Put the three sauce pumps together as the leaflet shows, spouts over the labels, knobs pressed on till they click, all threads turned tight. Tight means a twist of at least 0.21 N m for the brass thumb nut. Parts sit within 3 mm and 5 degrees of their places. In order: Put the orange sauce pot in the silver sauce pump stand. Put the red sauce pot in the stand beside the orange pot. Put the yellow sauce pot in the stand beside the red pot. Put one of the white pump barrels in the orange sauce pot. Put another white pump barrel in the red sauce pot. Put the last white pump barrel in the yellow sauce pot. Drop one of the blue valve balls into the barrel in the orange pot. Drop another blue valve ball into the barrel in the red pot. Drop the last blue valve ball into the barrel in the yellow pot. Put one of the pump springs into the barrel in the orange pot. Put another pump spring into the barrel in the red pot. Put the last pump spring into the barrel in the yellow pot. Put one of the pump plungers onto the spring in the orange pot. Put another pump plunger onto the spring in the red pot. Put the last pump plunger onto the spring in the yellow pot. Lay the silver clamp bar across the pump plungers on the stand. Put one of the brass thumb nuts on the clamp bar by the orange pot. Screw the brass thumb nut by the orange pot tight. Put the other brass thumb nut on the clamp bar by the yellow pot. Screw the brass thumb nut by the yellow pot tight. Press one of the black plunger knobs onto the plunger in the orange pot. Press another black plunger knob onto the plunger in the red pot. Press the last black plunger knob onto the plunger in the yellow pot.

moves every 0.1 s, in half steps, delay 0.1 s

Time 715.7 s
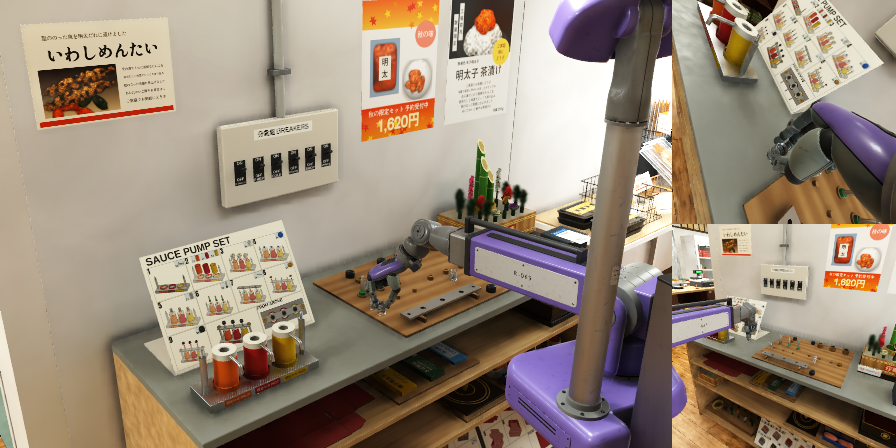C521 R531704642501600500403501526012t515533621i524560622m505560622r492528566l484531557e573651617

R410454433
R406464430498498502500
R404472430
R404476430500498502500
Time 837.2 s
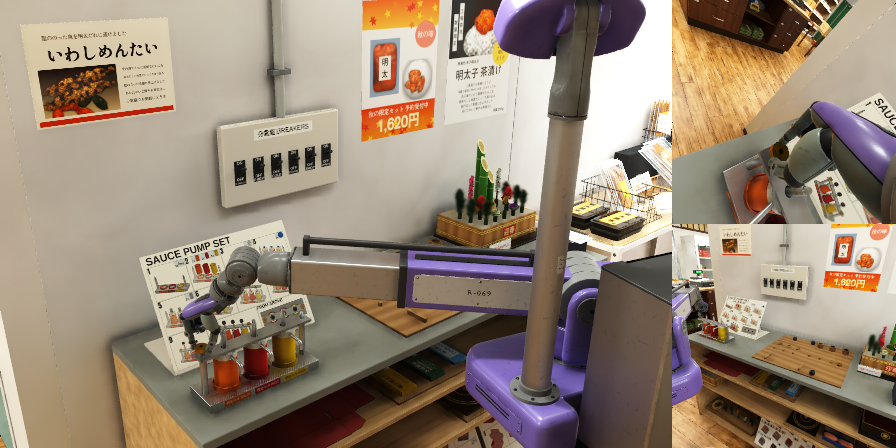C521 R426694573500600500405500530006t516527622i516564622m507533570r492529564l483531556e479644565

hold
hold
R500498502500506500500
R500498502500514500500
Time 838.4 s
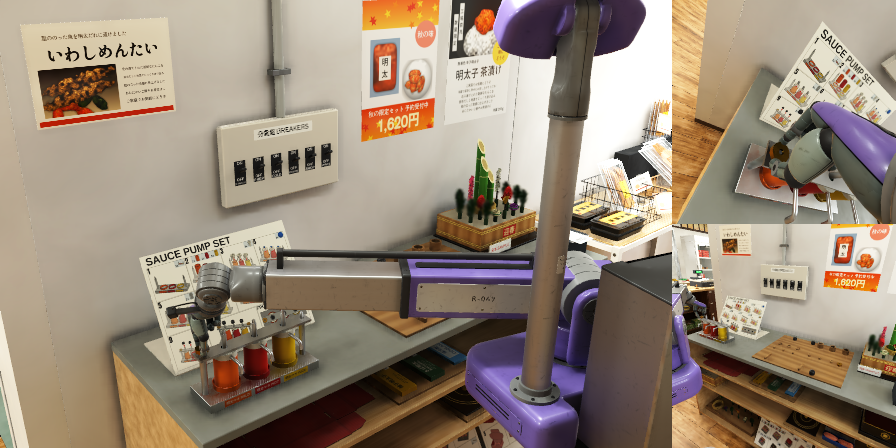C521 R426695573500600499467500594006t514526622i516563622m507533570r492529564l483531556e466645550

R502498500502566498500
R502498500500528498500
hold
hold
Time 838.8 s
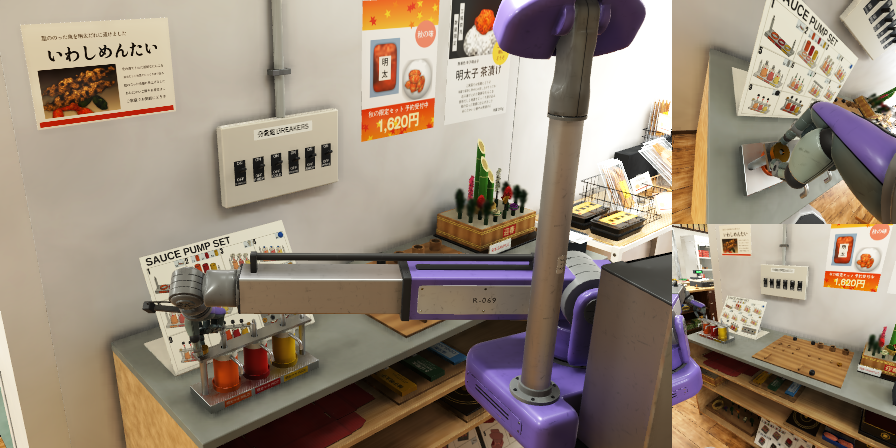C521 R426695573499600500505500600006t513526622i516563622m507533570r492529564l483531556e454645546

R500498500500496500500t504517495i502488497
R500498500500488500500t501506499i500496500r500500499l500500501
R502498502500470500500t500499500i500499500r500500499l499500500
R502498502500450500500i500499500r499500500l501500500
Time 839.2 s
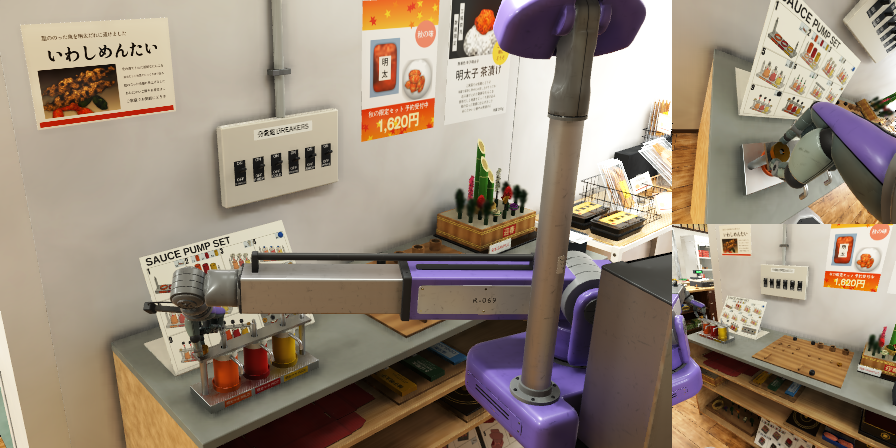C521 R426695573500600500500500600007t514526622i515565623m507533570r492529564l483531557e455645546

R502498502500426500500t500499500i499500500r499500500l501500500
R502498500500406500500t499500500i500501500r500500501l501500500
R504498500500394500500t499498499i500503500r501500500
R504498500500388502500t499496499i500508500m500500504r500500503l500500502
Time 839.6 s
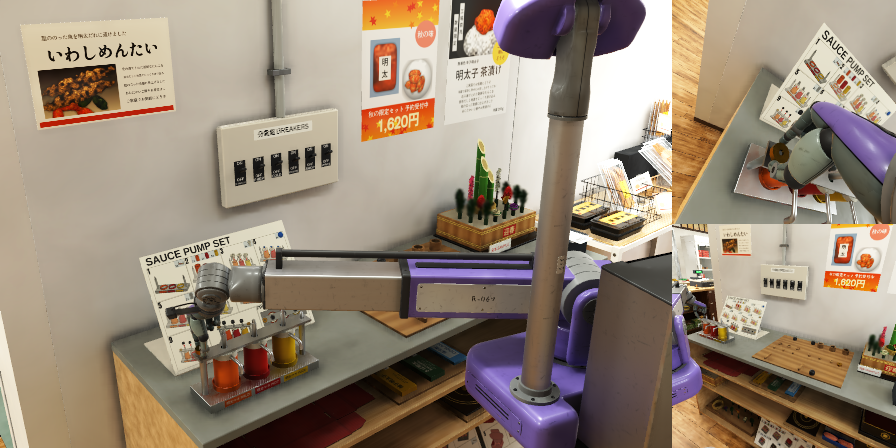C521 R426695573501600500449500586011t514523622i515566623m507533570r492528565l483531556e466645550

R502496500498388502500m500501506r500501506l500500508
R502496500498388502500t501499500i500505500m500502511l500500507
R502496500498390502500t502502500i500501500m500501506l500501509
R502496500498390502500m500500507r499502505l500501506
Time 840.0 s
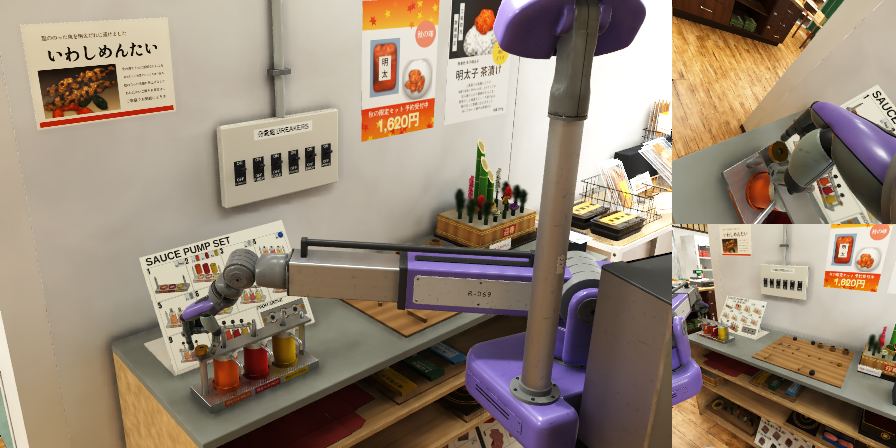C521 R426695573502600501407501537018t514520621i515573623m507533576r492529570l483530562e478644564

R502496500496388502500m500501506r499502505
R502496500496388502500r499501503l500502504
R502498500496388502500r500501503l500501502
R502498500496394502500m499501502r500500502l500501502
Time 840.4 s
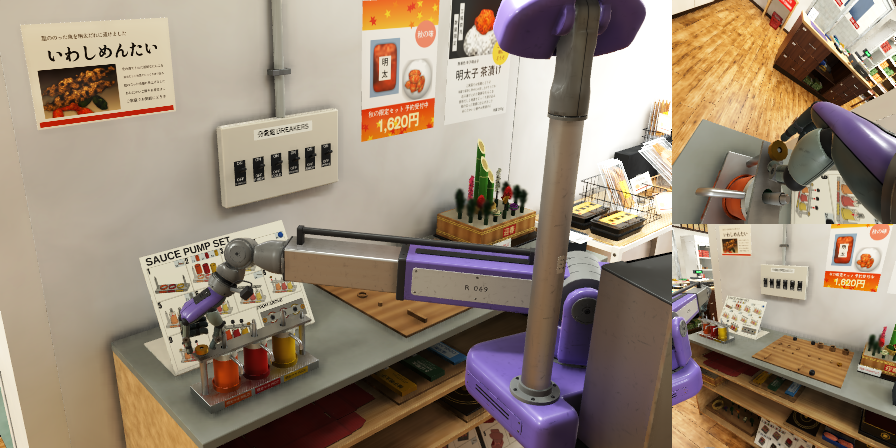C521 R426694573501600501410501456016t515522621i515573623m507535585r491531576l482532568e475644581

R502496500496430500500m499501502l500500502
R502496500498468500500
Rm500501501
hold
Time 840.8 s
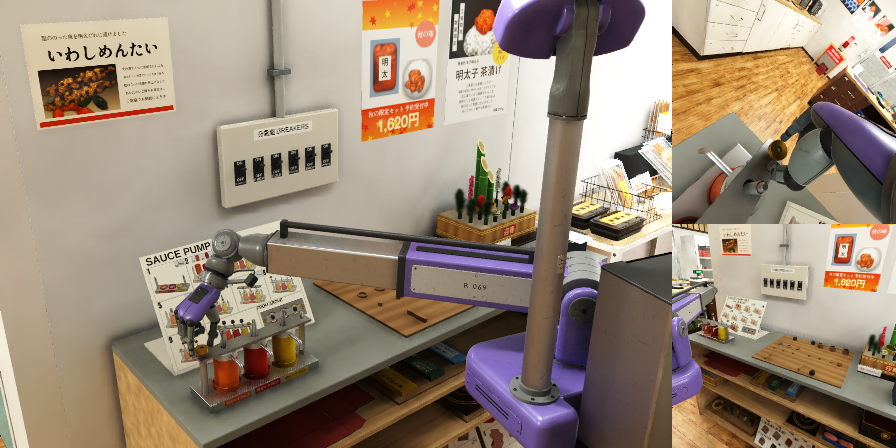C521 R426694573500600501436500424017t515522621i515573623m506536587r491531578l482532570e466644590

hold
Rt500502500i500499500
R502498498500502500500t500504500i500497500
R502498498500504500500
R502498500500504500500t500503501
R502498500500504500500t500503501i500498500
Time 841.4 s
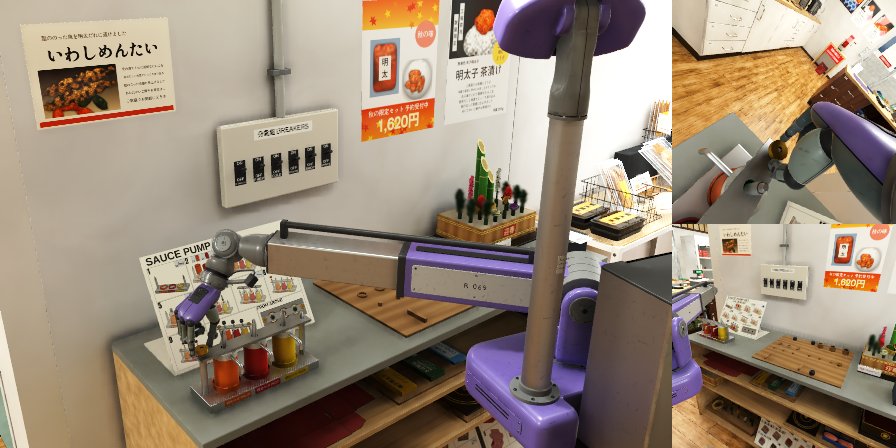C521 R426694573500600500435500424013t515525621i516570623m506536587r491531578l482532570e466644590

R504498500500506500500t500503500
R504496500500510500500t500505500i500498500
R502496500500516500500t500500499i500498500
R502498500500530500500t500499500i499499500
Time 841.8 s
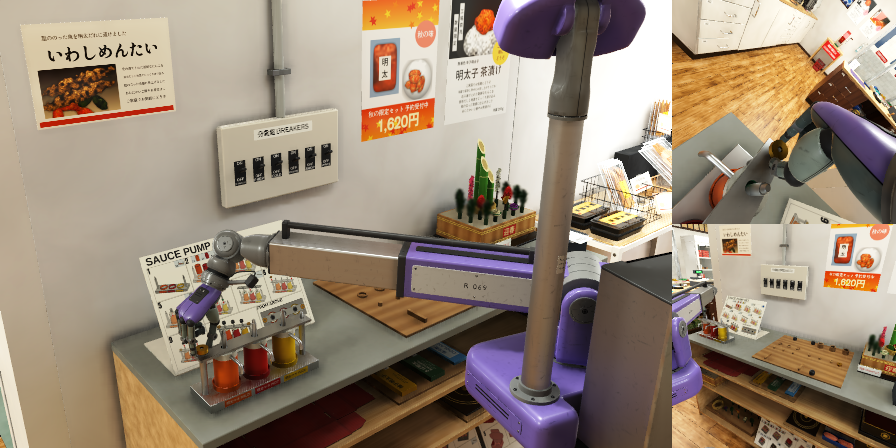C521 R426694573500600500431500427010t515528622i516569623m506536587r491531578l482532570e467644590

R502498500500546500500t501509497i501493499m500500498r500500498l501500499
R502498500500572500500t502519494i502484496m500498496r500499496l501499497
R502498500500594500500t503525491i504476494m500498496l502499496
R504498500502606502500i503478494m500498496r500499496l502499496
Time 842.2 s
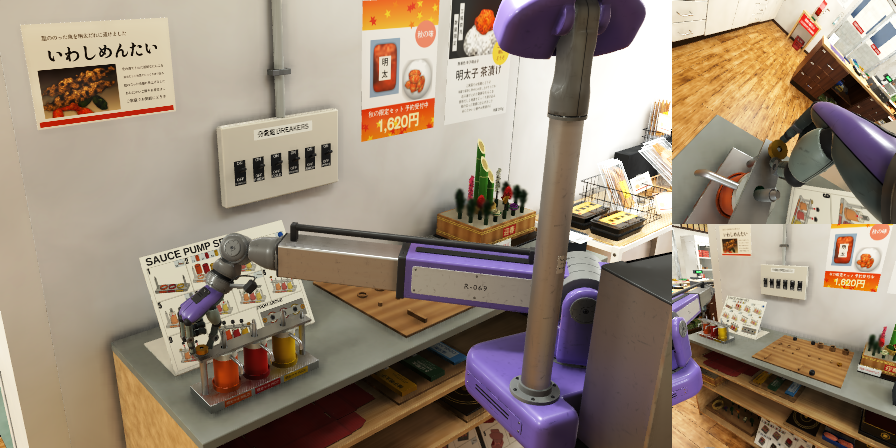C521 R426694573501600500416501445008t515528622i516568623m506536586r491531578l482532570e473644585

R502498498502608502500m500498496r500499496l502500496
R502498498502608502500m501498496r500499496l501500496
R502498500502608500500t505523491m501499496r500499496l501499496
R502498500502610500500m500499496r500499496l501499496
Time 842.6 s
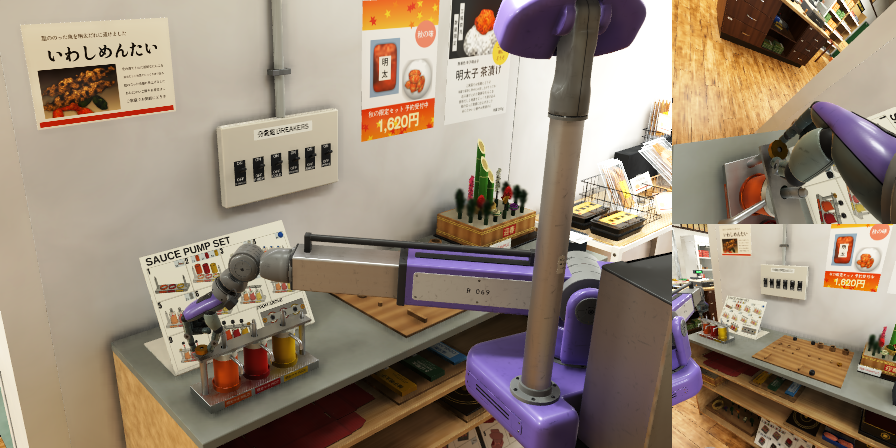C521 R426694573501600499401501512006t513529622i516567623m506534581r492530573l483531564e479645569

R500498500502610500500m500499496r500499496l501500497
R500498500502610500500t505523491m500499496r500499496
R500498500504610498500m500499496r500499496l500501498
R500498500502610498500
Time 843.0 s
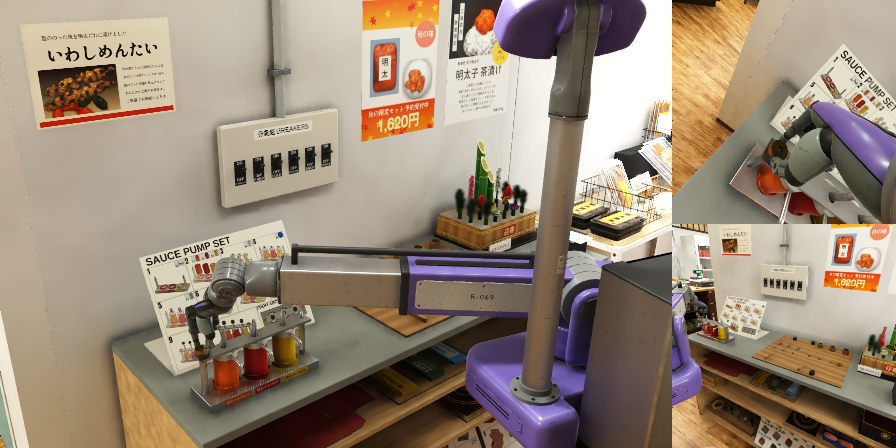C521 R427694573500600498441501581005t514529622i516566623m507532576r492529569l484530559e472644553

R500498502502602498500m500500497r500500496l500500498
R500496502502570498500
Rt506524491m500501498
hold
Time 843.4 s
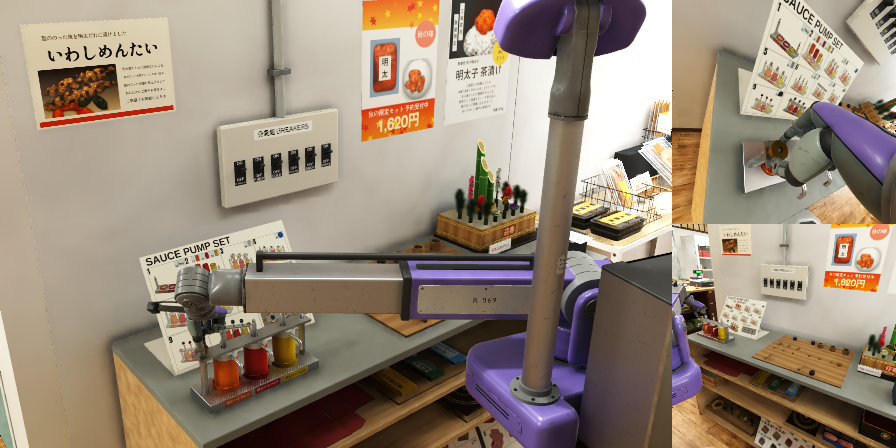C521 R427694573499600500502501600005t513529622i516566623m507532572r492528565l483531557e456644546

hold
R502498502500500500500
hold
hold
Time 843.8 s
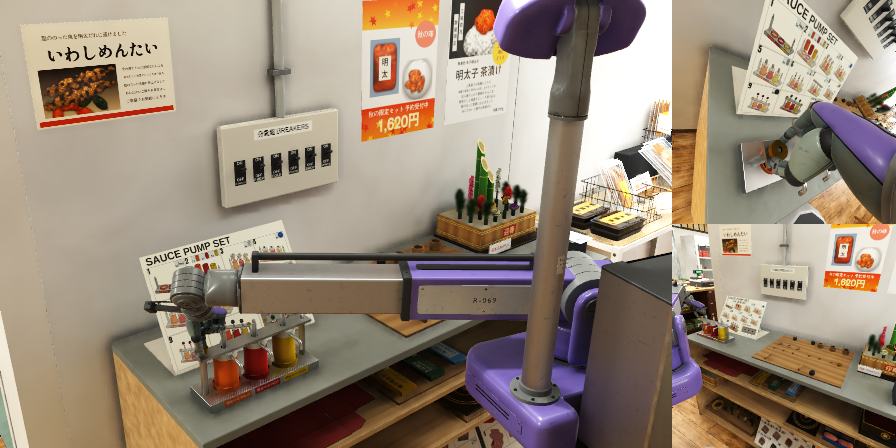C521 R427694573500600500505500600005t514529622i516566623m507532571r492528565l483531556e455644546

hold
R502498500t506524490m500500499r500501498
hold
hold
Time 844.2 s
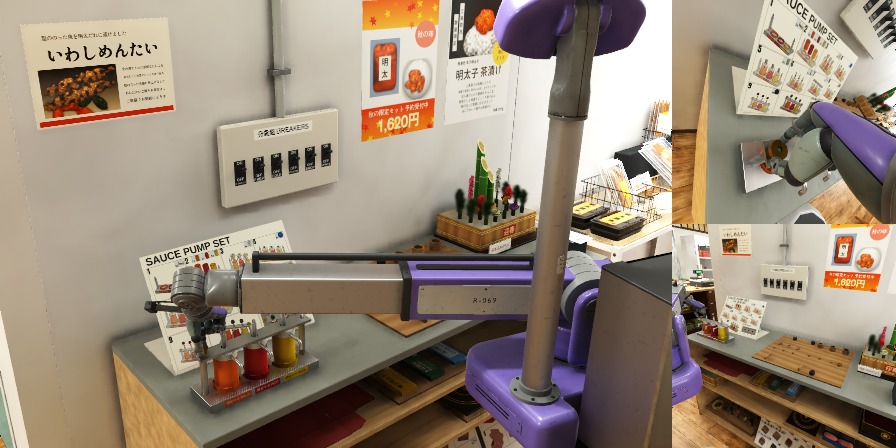C521 R427694573499600500505500600005t515529622i516567623m507533571r492528565l483531556e455644546

hold
R500498504500496500500t503516494i501485496
R498496506500488498500t501505499i500495499r500500499
R498496506500470498500t500499500i501500500r500500501
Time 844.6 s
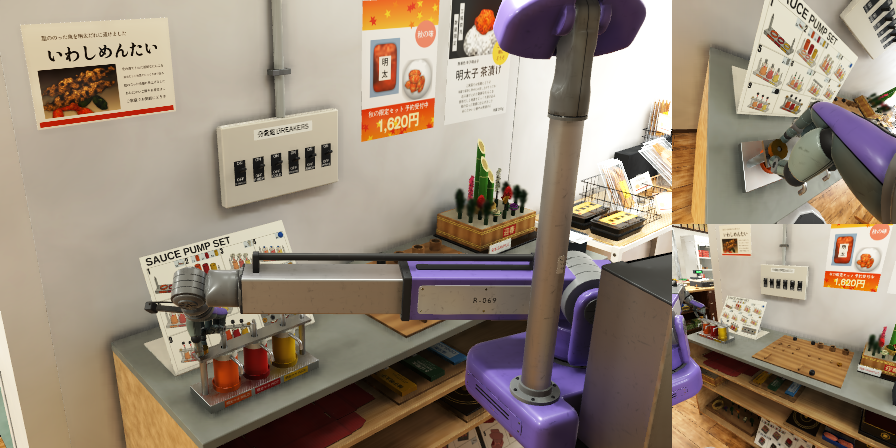C521 R427695573500600500505500600005t516530622i516567623m507533570r492529564l483531556e455645546

R498496504500450500500i501501500r500500501
R502498504500426500500t500500499r499500500
R502498502500404500500i500502500r500500499
R502498502498390500500t499499499i500503500
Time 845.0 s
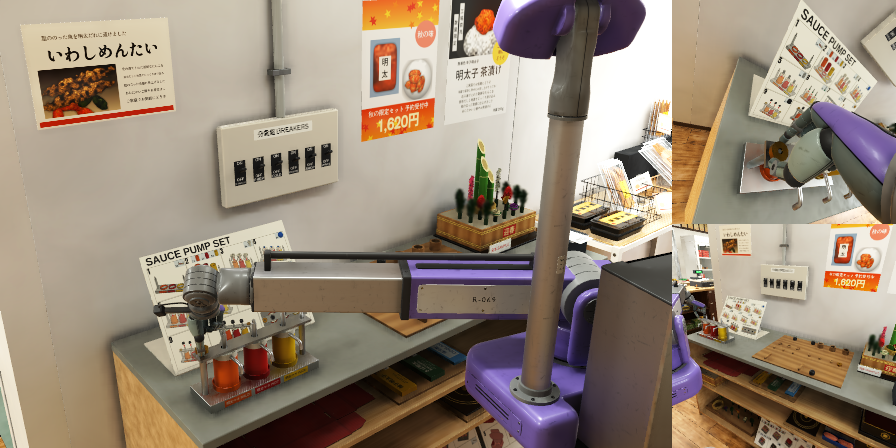C521 R426694573501600500474500596009t516526622i516568623m507533570r492529565l483530556e462644548

R502498502498388502500
R504498504498390502500t499500500i500501500
R502498502500390504500i500499500
R502496502498388502500m500500501r499500500l500500501
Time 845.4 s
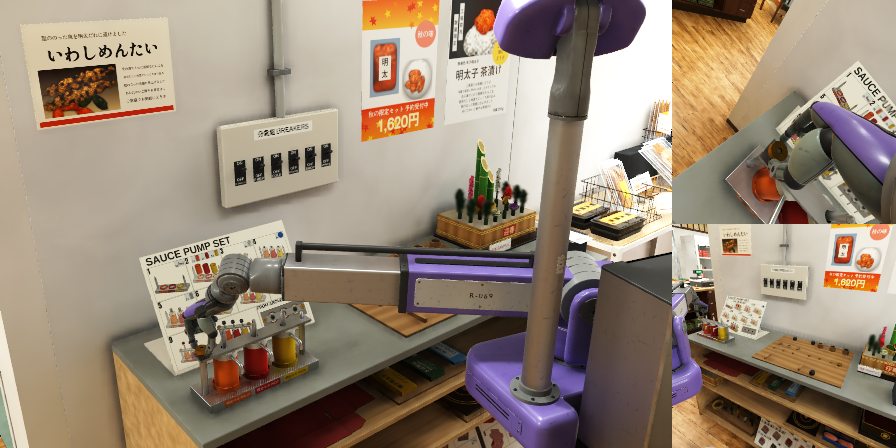C521 R426695573502600500416502554011t516525621i516570623m507533570r493529565l483530556e476644560

R502496502498388502500m500500502r500500501
R500496502498388502500t500499500m500500503r500500503l500500502
R500498502496388502500t500498500i499502500m500501503r500500503l500500505
R500498500496388502500m500502510r499502509l500501510
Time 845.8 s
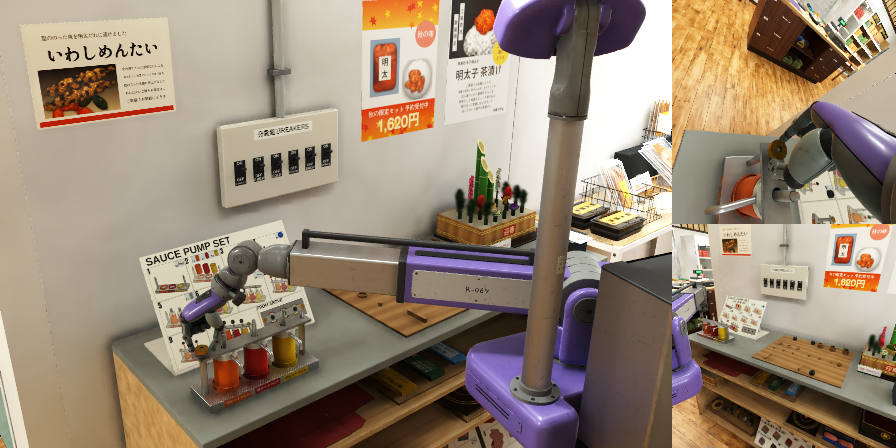C521 R426694573501600501400502491011t515525622i516569623m507532571r492529566l483530557e477644577

R502498500496394500500m500501507l500501507
R502496500496428500500m500501505
R502496500496466500500i500501500m499501503r500501503l500500502
R502496500498492500500m499501503r500501503l500500502
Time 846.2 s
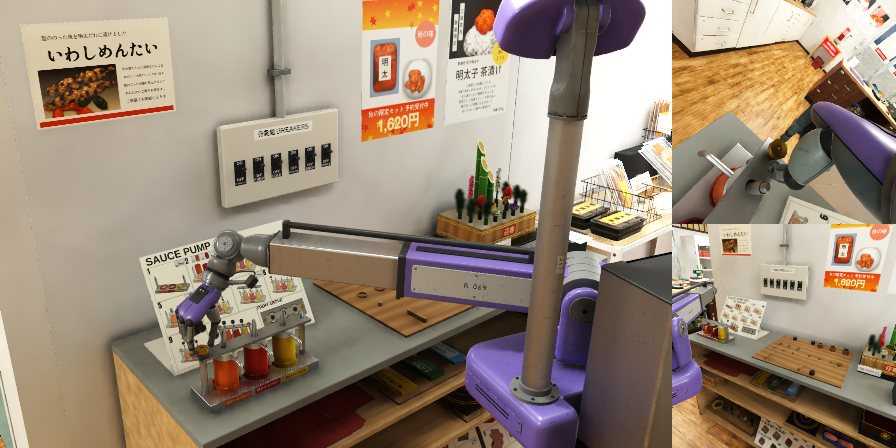C521 R426694574500600501431501428014t515523622i515571623m507534579r492530574l483531565e466644590

R502498500l500501502
Rm500501503l500501504
Rt500503500m500502505
R502498498500502500500t500504500i500498500
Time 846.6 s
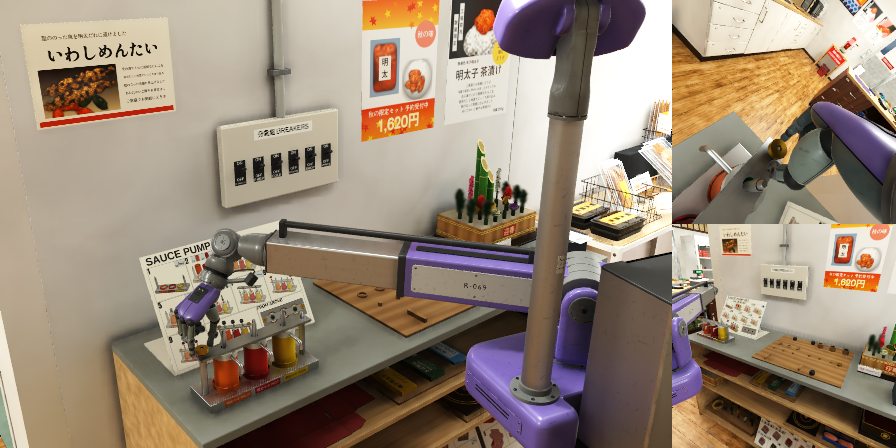C521 R426694574500600500436500423015t515523622i516572623m506535582r492531578l483532568e465644591

hold
R502498498500504500500t499504500l500501501
R502498498500504500500i499499500
R502498500500504500500t499503500i499499500
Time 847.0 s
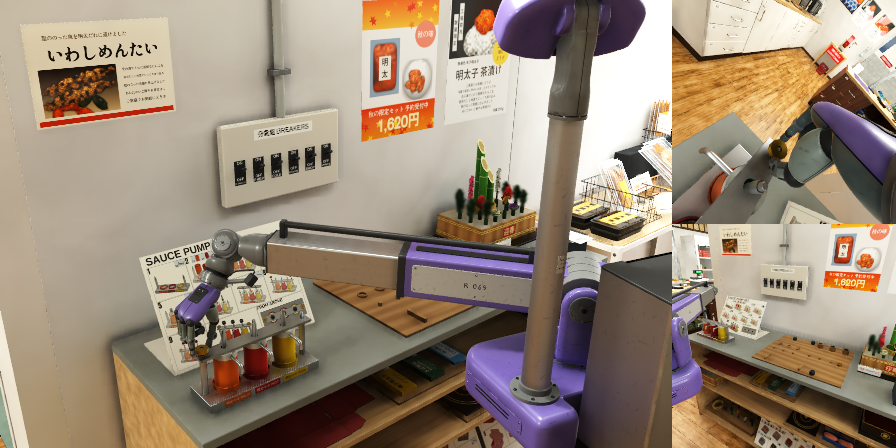C521 R426694573501600500435500424011t515527622i516571623m506536587r492532578l482532570e466644591

R502498500500508500500t500498500l500500501
R502498500500512500500i500498500
R502498498500522500500i500498500
R502498500500538500500i500498500
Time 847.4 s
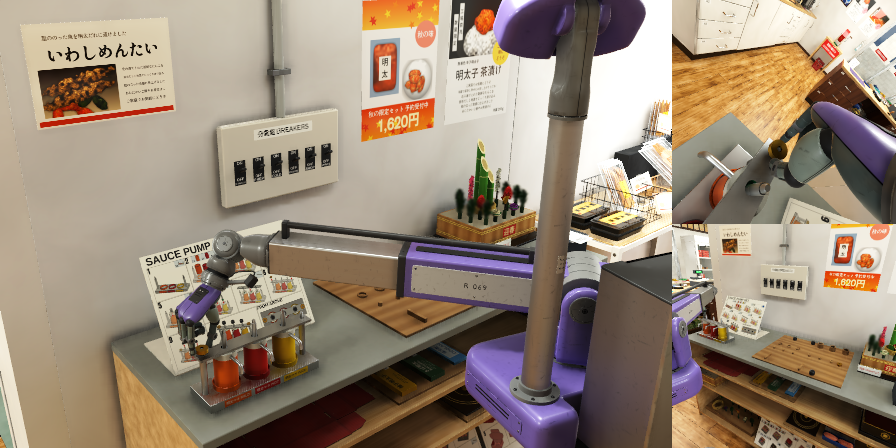C521 R426694573501600500430500428011t515526622i515569623m506536587r492532578l482532570e467644590

R504498500500560500500i500497500
R504498500502584500500t500503500i500499500
R504498500502602502500t501510498i501491499m500499498r500499497l500500499
R504496500502606502500t502519494i503483496m500498496r500499496l501499496
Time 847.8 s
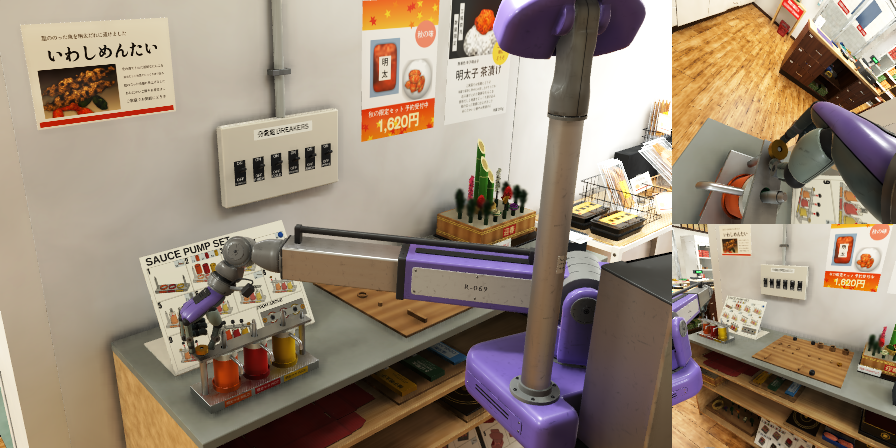C521 R426695573502600500406501466011t514526622i515568623m506536587r492532578l482532570e474644583

R502498498502608502500t503523491i504477493m500498496
R502498498502610500500m500498496r500499496l502499496
R502496498502610500500t505524491i503477493m500498496r500499496l502500496
R502496500504610500500m500498496r500499496
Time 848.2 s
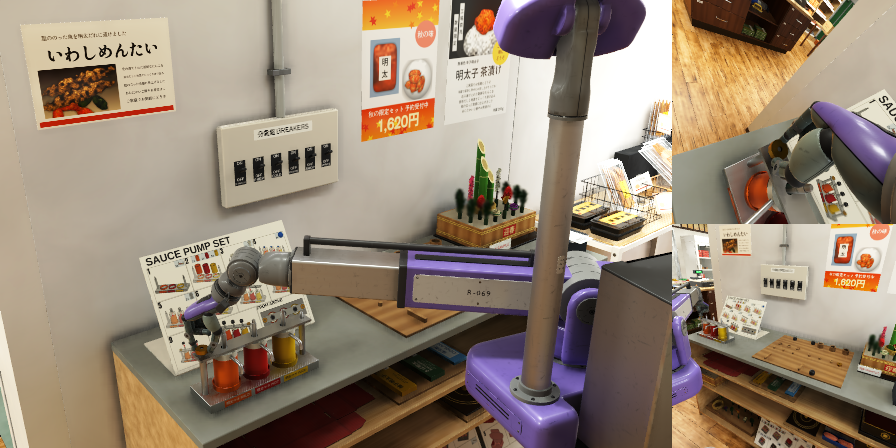C521 R426695573501600499404501529006t513529621i516566622m506534583r492531575l483531566e479645567

R502496500504612500500m501499496r500499496l501499496
R502496500504610500500t506524491m501499496r500499496l500499496
R500496500502610498500t506524491m500499496r500499496
R500496500502610498500i503478494m500499496r500499496l500500497
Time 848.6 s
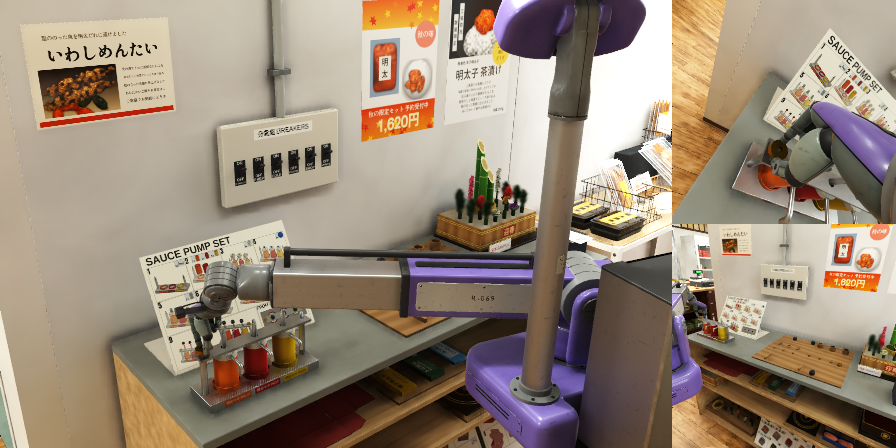C521 R427695573500600499457501590005t513529621i516565622m507533577r492529570l484530560e470645552

R500496500502588498500t507525491m500499496r500499496
R500496502502548498500
Rm500500497r500500496l500501499
hold
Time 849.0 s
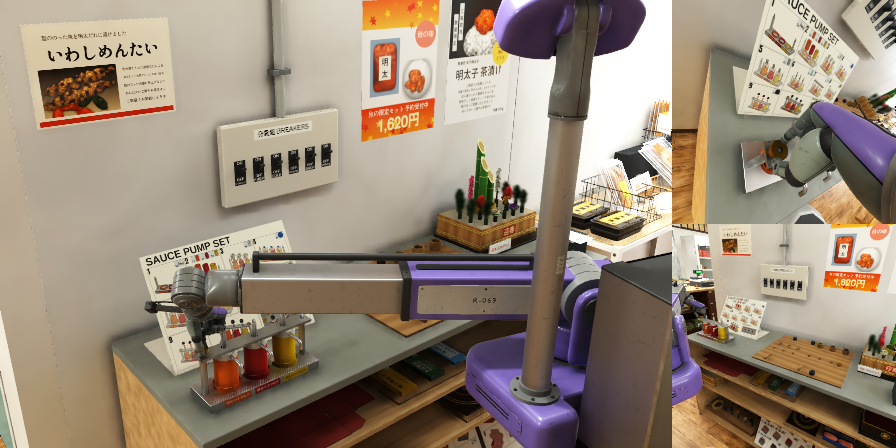C521 R427695573500600500505500600004t513528622i515565623m507531573r492528566l483530558e455645546

hold
R502498500500500500500m500501498
hold
hold
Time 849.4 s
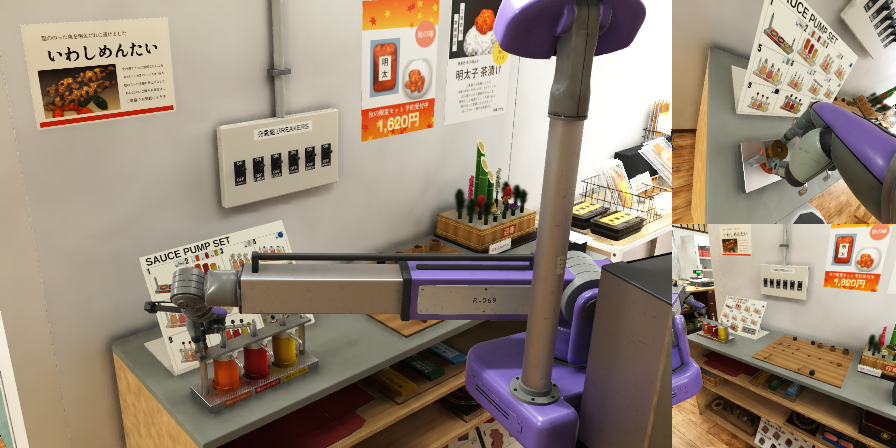C521 R427695573500600500505500600005t513529622i515566623m507532571r492528564l483531557e455645546

hold
R502498500
hold
hold
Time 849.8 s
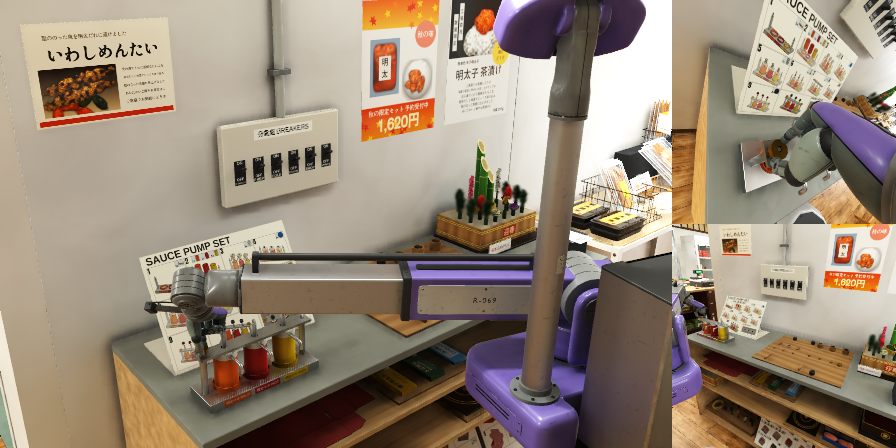C521 R427695573500600500505500600005t514529622i515566623m507533570r492528564l483531557e455645546

hold
hold
R500498504500496500500t503512496i501488497
R498496504500488500500t499500500i500501500r500500501
R498496504500470500500t500499500r500500501
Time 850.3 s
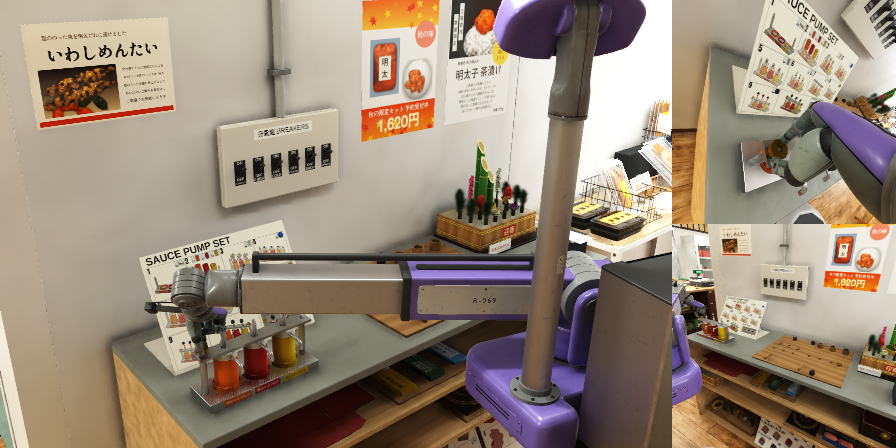C521 R427695573500600500504500600005t514529622i515566623m507533570r492528564l483531557e455645546

R500496504500450500500i500501500r500500499
R502498504500426500500t501501499i500501500r500500499
R502498502500406500500t501501499
R502498502500392500500t499498499i500505500m500500501r500500501
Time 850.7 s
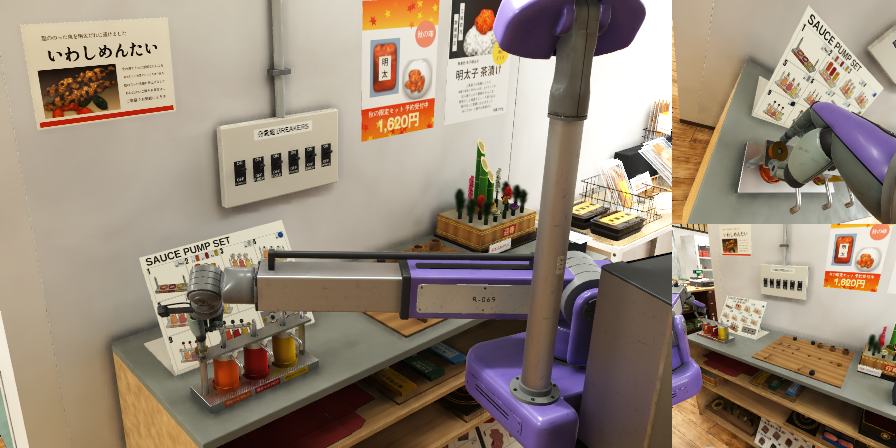C521 R426695573501600500466501594010t515525622i515568623m507533570r492528565l483531557e463644548

R502498502500390502500t500497499m500502505r500500504l499501504
R502498502498388502500t500497500i500503500m499501510r499502509l499500506
R502498502498388502500m499500510l500500510
R502496502498388502500t500500501m499502509r499502508l500501507
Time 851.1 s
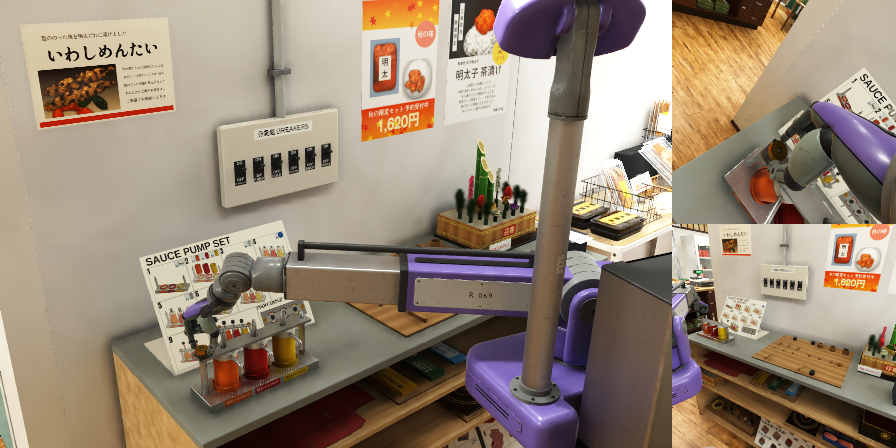C521 R426695573502600500416502554015t515523621i515572623m507534575r492529569l482531560e476644560

R500496500498390504500m500503505l500501506
R500496500496390502500t500501500m500503505r500501503l500501502
R500498500496388502500l500501502
R500498500496388502500l500500502
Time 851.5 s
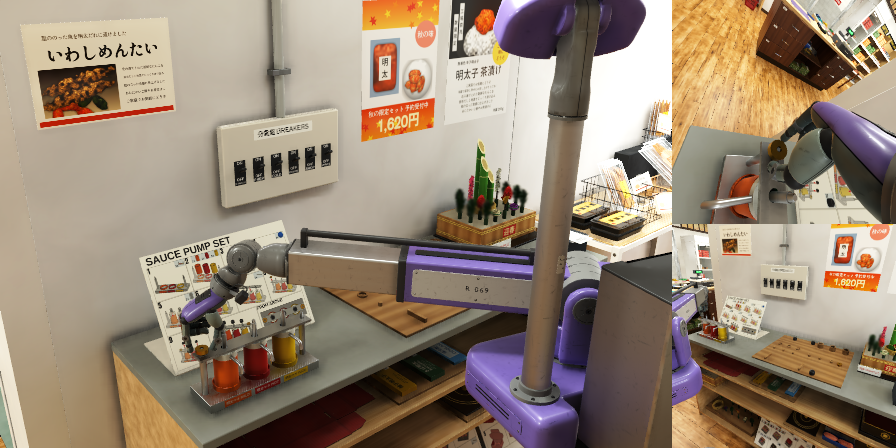C521 R426695573501600501404502473016t515523622i515572623m506536584r491531577l482532568e477644577

R502496500496396502500m500500502l500500503
R502496500496430500500l500500501
R502496500496468500500l500500501
hold
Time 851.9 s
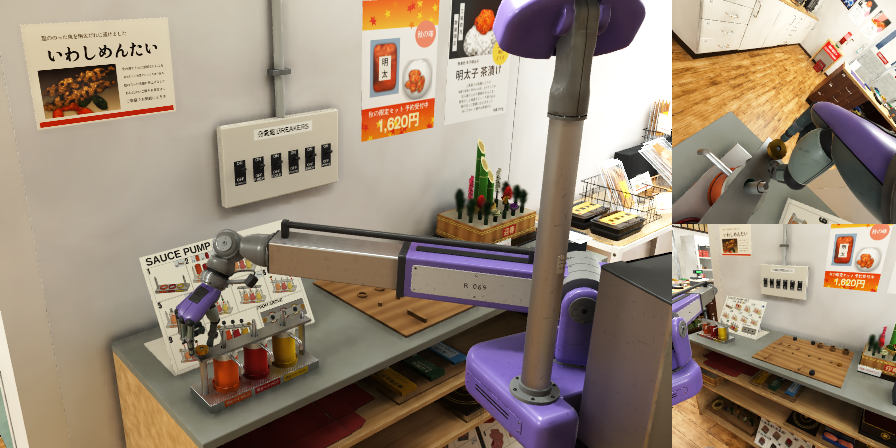C521 R426694573500600500434500425016t515523622i515572623m506536587r491531578l482532570e467644590

R502498500
hold
Rt500503500i500499500
R504498498500502500500t500505500i500498500
R504500496
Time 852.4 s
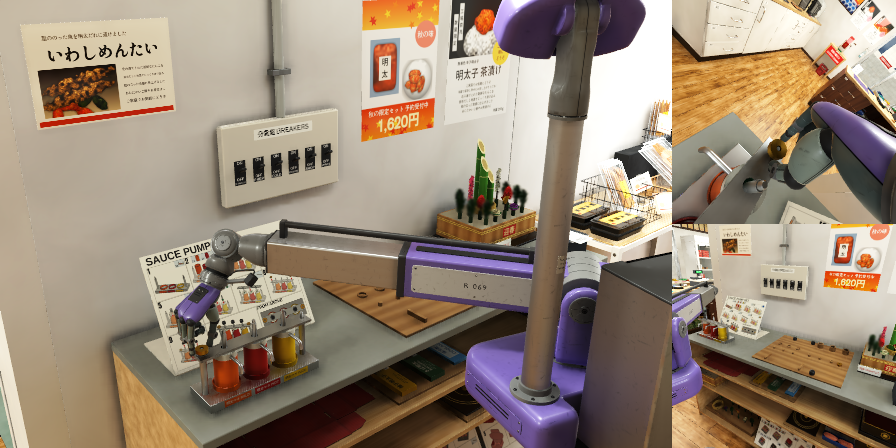C521 R426694573500600499435500424014t515524622i515571623m506536587r491531578l482532570e466645591

R502498496502504500500t500504500i500497500
R502498498t500504500
R502498500500504500500t500499500i500497500
R502498500500508500500i500497500
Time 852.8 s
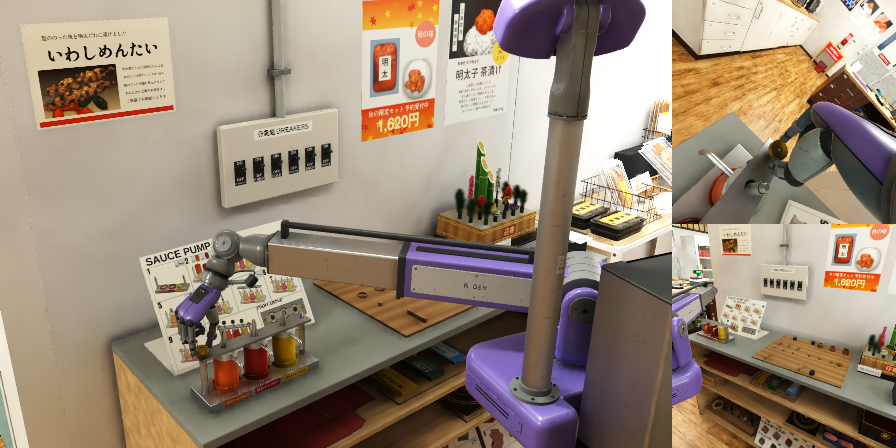C521 R426695573500600500434500425010t515527622i515569623m506536587r491531578l482532570e466644590

R502498500500512500500t500501500i499500500
R502498500500522500500t501511498i501493499m500499498r500499498l501500500
R502498500500538500500t502520494i502483496m500498496r500499496l501499497
R502498500500560500500t503525490i504476493m500498496l502499496
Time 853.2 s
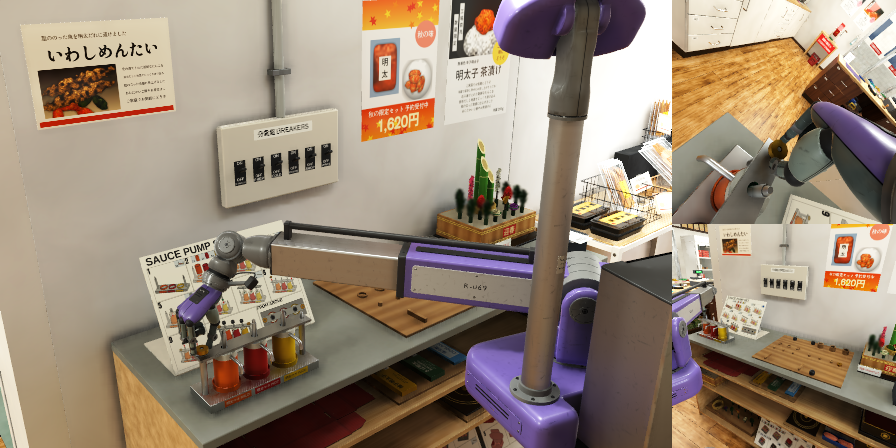C521 R426695573501600500425500433008t515528622i515567623m506536586r491531578l482532570e468645589

R502498500502584500500m500498496r500499496
R504498500502600500500t504525490m500498496r500499496l502500496
R504498498502608502500m500498496r500499496l501499496
R502498498502608502500t504524491m500499496r500499496l501499496
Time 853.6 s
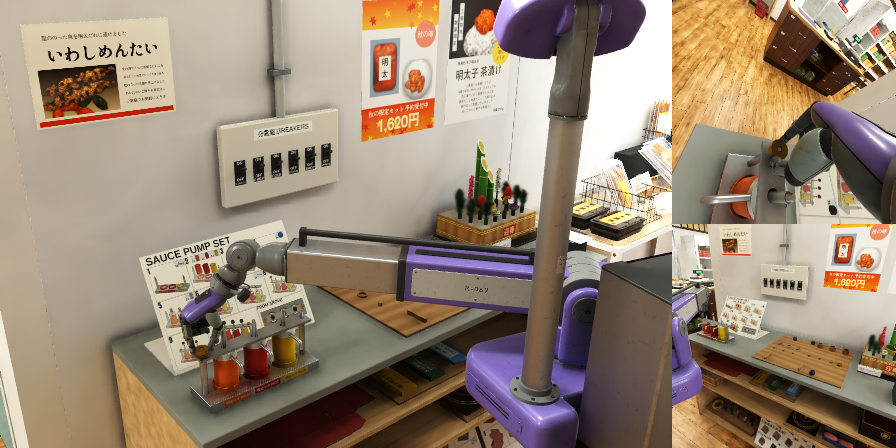C521 R426695573502600500403502476005t514529622i516566623m506534582r492530574l483531565e477645579

R502498498502610502500m500499496r500499496l501499496
R502498500502608500500m500499496r500499496
R502498500502608500500t506524490m500499496r500499496
R502496500504608500500m500499496r500499496l500501498
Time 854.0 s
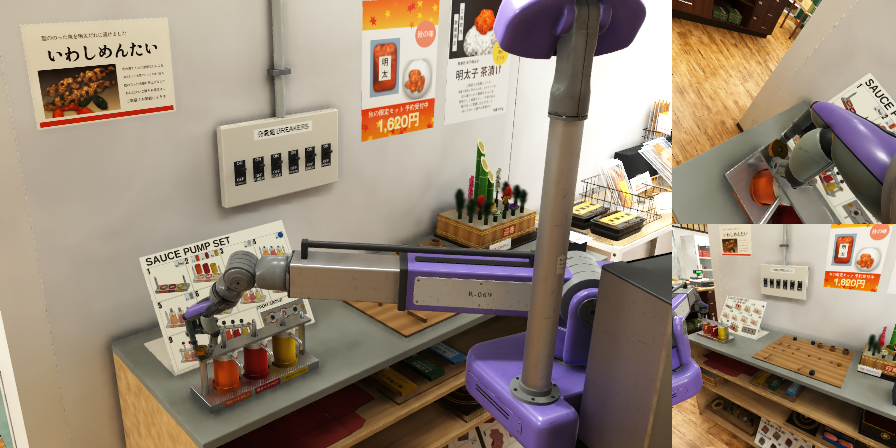C521 R427695573501600498416501555004t513529622i516566623m507532576r492529569l484530560e478645562

R502498500504608498500
R500498500502612498500m500500497r500500496
R500498500502610498500
R500496500502586498500
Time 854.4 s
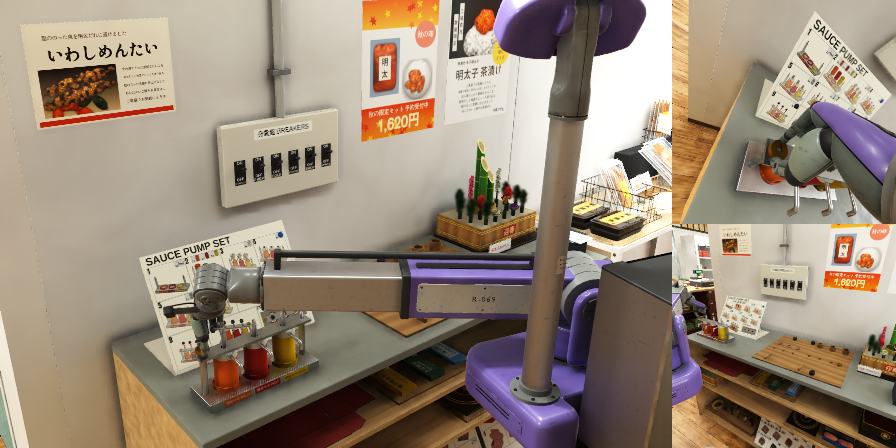C521 R427695573500600499475501597004t514529622i516566623m507532573r492528566l483531557e465645549

R500496502502548498500m500501498r500501498l500501500
hold
hold
Rt507525490r500500498l501500500
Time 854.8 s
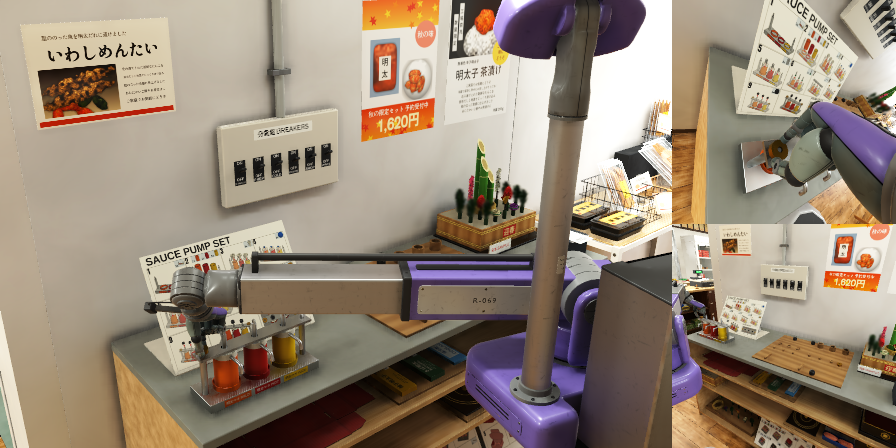C521 R427695573500600500505500600005t513529622i516566623m507532571r492529565l483531557e455645546

Rt506519494i502483496
R502496502500496498500t502507498i501494499r500500499l500499500
R502498502500488500500t499500500i500501500r500500501l500500501
R500498502500470500500t499499500
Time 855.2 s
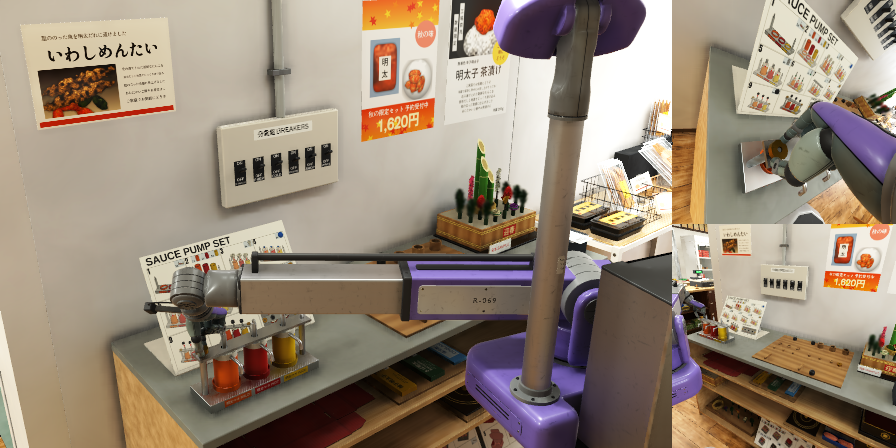C521 R427695573500600500503500600006t514528622i516566623m507533570r492529564l483531556e455645546

R500498504500450500500i500501500
R502498504500426500500t500500499
R502498502500406500500t500498499i500503500
R504498502498392500500t499499499r500500499
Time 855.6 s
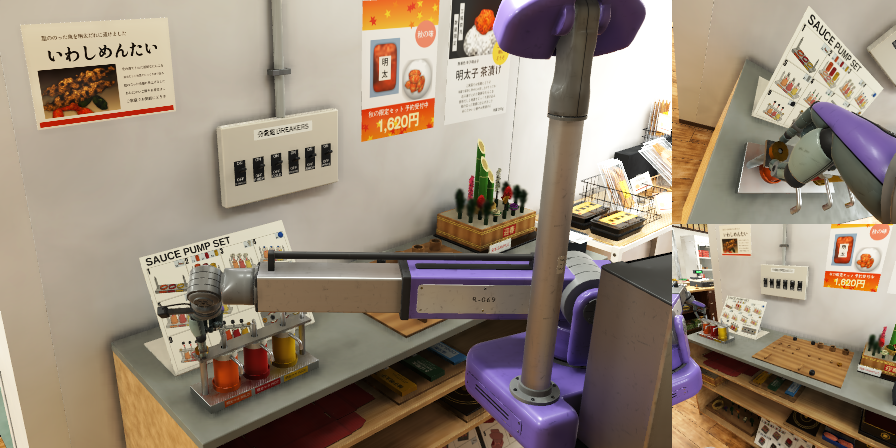C521 R426695573501600500466500594010t514525622i516568623m507533570r492529565l483531557e463645548

R502496502498388502500i500502500
R502496502498390502500t500498500m500500505r500500503l500500503
R502498500500390502500t501498500i500501500m500501505r499501505l500500505
R502498502498390502500i499501500m500502511r499501505l500500509
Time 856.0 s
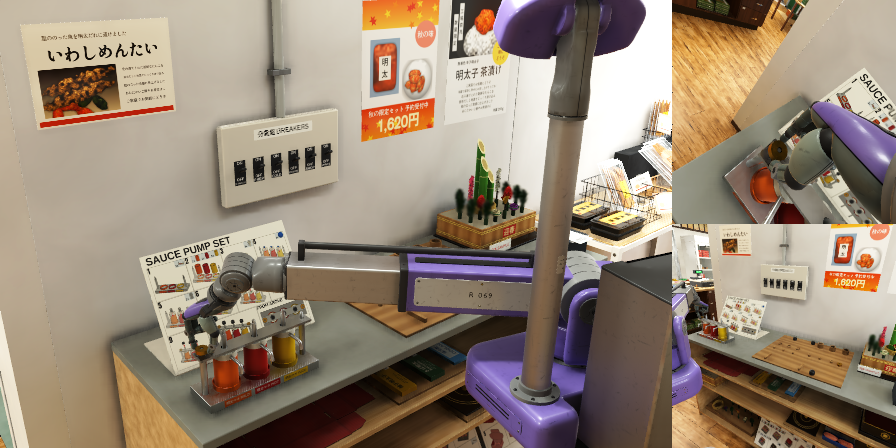C521 R426695573502600500416501554012t513524621i516570623m507533571r493529566l483531557e476644560

R500498502498388502500m500502507l500500505
R500496502496388502500i499501500m500502506r500501503l500500506
R500496500496388502500m500502504r500501503l500500505
R500496500496388502500r500501503
